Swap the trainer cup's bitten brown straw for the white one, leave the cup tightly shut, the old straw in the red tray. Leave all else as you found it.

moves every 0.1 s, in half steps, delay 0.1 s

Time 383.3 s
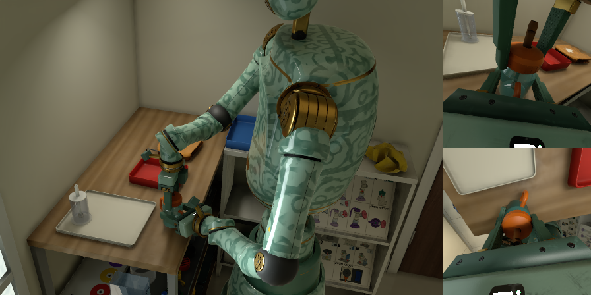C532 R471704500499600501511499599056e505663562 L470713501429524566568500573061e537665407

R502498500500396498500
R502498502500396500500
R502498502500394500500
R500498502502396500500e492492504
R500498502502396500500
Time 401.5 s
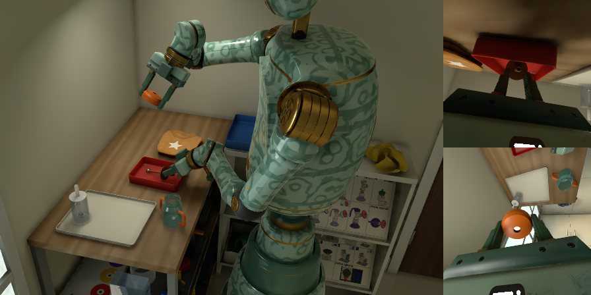C532 R453633526450584479584542466056e483623600 L462710551433565536451499413030e526673464

L489432472470524507510e469492481
L466446455459536514500e442484464
L450460446449546518500e426474453
L443470442445554518500e418464446
L441474440441560521500e413454442
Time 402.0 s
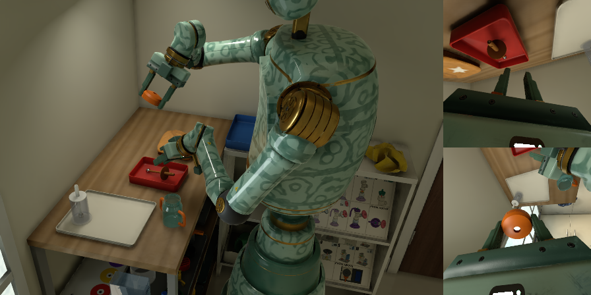C532 R453633526450584479584542466056e483623600 L453697540437571533427461444030e511667454

L441476440441562523500e415444440
L441476440439566523500
L441476442439568523500
L439476441437572523500
L441476440437572521500
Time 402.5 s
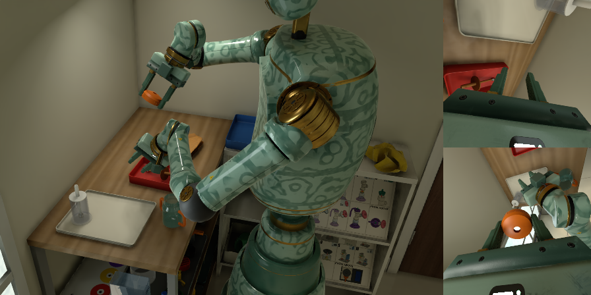C532 R453633526450584479584542466056e483623600 L437690524441575529428434524040e490649438

L441476440439574521500
L441476440441574521500
L441476440443572519500
L443476440445572516500
L443476442449568516500
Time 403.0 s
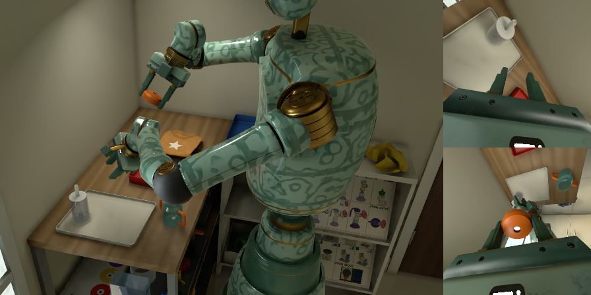C532 R453633526450584479584542466056e483623600 L420684507446580525480459589040e480628428

L441476442451566514500
L444492450454562512500
L451520470458558510500
L463536488468544505500
L476536499482524503500
